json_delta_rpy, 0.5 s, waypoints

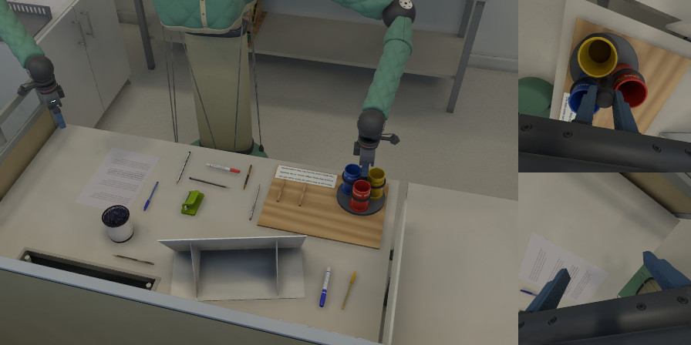R 563 -423 221, 0 0 -100, -78 -63 0, 110. L 608 691 151, 0 1 -100, 100 0 0, 24. Base. Camera 1947 601 1519, -67 -14 -72, -17 98 -3

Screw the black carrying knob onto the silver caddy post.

{"right": {"position": {"x": -0.2, "y": -0.1, "z": 0.1}}, "left": {"position": {"x": 0.1, "y": 0.3, "z": 0.1}, "rotation": {"roll": -0.8, "pitch": 1.1, "yaw": -62.6}, "grip": 0.00}}
